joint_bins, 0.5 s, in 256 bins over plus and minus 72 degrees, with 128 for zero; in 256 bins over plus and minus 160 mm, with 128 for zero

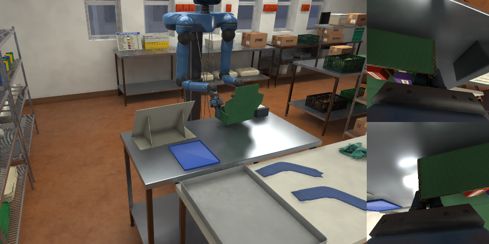R joints -20 -10 109 -12 -67 23, 480 -114 78, 56 1 -83, 2 100 2, 14. L joints -16 -8 109 -7 -75 16, 474 131 74, 46 0 -89, 1 100 0, 13. Torso joints 828. Base. Camera 2038 -1325 927, -79 45 -42, 49 87 2

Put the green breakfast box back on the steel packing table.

129 132 113 128 139 129 20 130 132 113 129 139 127 0 128 128 128 128
